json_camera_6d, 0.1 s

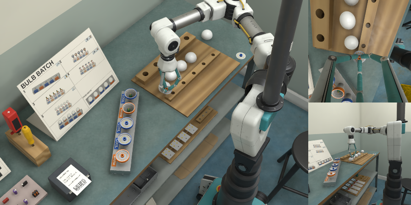R 57 -64 1831, 1 62 79, 52 67 -53, 9, tips 0 -12 199, 9 5 199, -10 6 199. Base. Camera 1488, 0 -61 -79
{"arm": {"position": [0.057, -0.064, 1.831], "rotation": [0.857, -0.411, 0.312, 0.516, 0.673, -0.530], "gripper": 0.009, "thumb": [0.000, -0.012, 0.199], "index": [0.009, 0.005, 0.199], "middle": [-0.010, 0.006, 0.199]}, "base": [0.000, 0.000, 0.000]}

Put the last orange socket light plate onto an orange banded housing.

{"arm": {"position": [-0.001, -0.042, 1.800], "rotation": [0.814, -0.458, 0.358, 0.581, 0.641, -0.501], "gripper": 0.000, "thumb": [0.000, -0.005, 0.197], "index": [0.001, 0.000, 0.196], "middle": [-0.002, 0.002, 0.196]}, "base": [0.000, 0.000, 0.000]}
